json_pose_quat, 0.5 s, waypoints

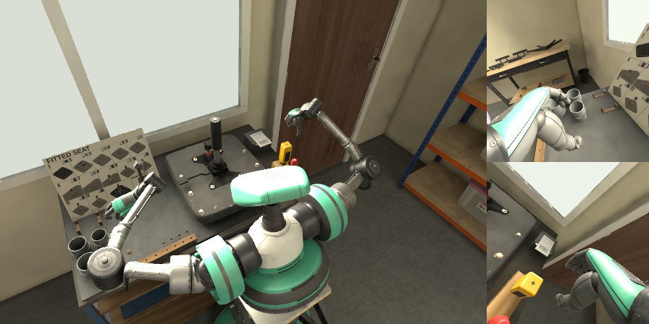R 497 -418 1051, 2 -14 -99, 99 -13 4, 55, tips 15 12 125, 21 82 126, 4 82 126, -13 83 122, -28 85 109. L 534 396 943, 35 22 -91, 12 -97 -19, 69, tips 15 -5 124, 24 -89 126, 6 -89 125, -10 -40 66, -21 -39 60. Base. Camera -298 363 1914, 60 -38 -71, -52 -85 2
{"right": {"position": [0.497, -0.418, 1.051], "rotation": [0.060, 0.752, 0.655, -0.036], "gripper": 0.055, "thumb": [0.015, 0.012, 0.125], "index": [0.021, 0.082, 0.126], "middle": [0.004, 0.082, 0.126], "ring": [-0.013, 0.083, 0.122], "little": [-0.028, 0.085, 0.109]}, "left": {"position": [0.534, 0.396, 0.943], "rotation": [0.106, -0.977, -0.040, -0.182], "gripper": 0.069, "thumb": [0.015, -0.005, 0.124], "index": [0.024, -0.089, 0.126], "middle": [0.006, -0.089, 0.125], "ring": [-0.010, -0.040, 0.066], "little": [-0.021, -0.039, 0.060]}, "base": [0.000, 0.000, 0.000]}

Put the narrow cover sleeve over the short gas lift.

{"right": {"position": [0.498, -0.418, 1.051], "gripper": 0.056, "ring": [-0.012, 0.083, 0.122]}, "left": {"position": [0.551, 0.492, 0.872], "rotation": [0.097, -0.905, -0.323, -0.261], "middle": [0.007, -0.089, 0.125], "ring": [-0.010, -0.040, 0.065]}}
